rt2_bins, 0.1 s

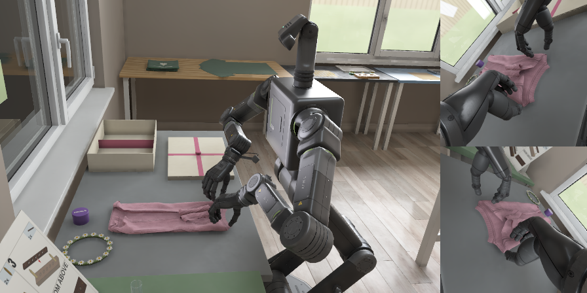R 260 -57 42, 10 7 -99, 78 61 12, 32, tips 15 24 124, 21 70 125, 4 70 125, -13 71 121, -28 73 109. L 257 101 43, 9 -7 -99, -78 61 -12, 33, tips 15 -23 124, 21 -70 125, 4 -71 125, -13 -71 122, -27 -73 109. Base. Camera 475 1173 812, -16 -90 -41, -99 15 5

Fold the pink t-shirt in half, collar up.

0 128 128 124 129 127 128 170 128 128 128 128 128 128 128 128 128 128 128 128 128 128 128 128 128 124 128 128 128 168 128 128 128 128 128 128 128 128 128 128 128 128 128 128 128 128 128 128
